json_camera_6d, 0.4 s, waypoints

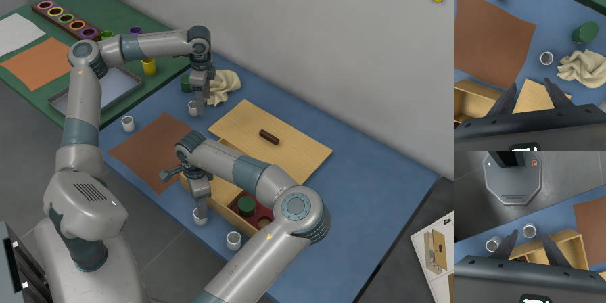R -83 156 1259, 1 64 77, -33 -72 60, 67. L -82 -167 1484, 1 65 76, 19 -75 63, 75. Base. Camera 1153, -1 -64 -77
{"right": {"position": [-0.083, 0.156, 1.259], "rotation": [-0.943, 0.260, -0.206, -0.332, -0.724, 0.605], "gripper": 0.067}, "left": {"position": [-0.082, -0.167, 1.484], "rotation": [-0.982, -0.135, 0.132, 0.188, -0.752, 0.632], "gripper": 0.075}, "base": [0.000, 0.000, 0.000]}

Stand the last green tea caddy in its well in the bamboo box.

{"right": {"position": [-0.083, 0.156, 1.259], "rotation": [-0.943, 0.260, -0.207, -0.332, -0.725, 0.603], "gripper": 0.067}, "left": {"position": [-0.147, -0.293, 1.598], "rotation": [-0.984, -0.129, 0.126, 0.180, -0.757, 0.629], "gripper": 0.078}, "base": [0.000, 0.000, 0.000]}
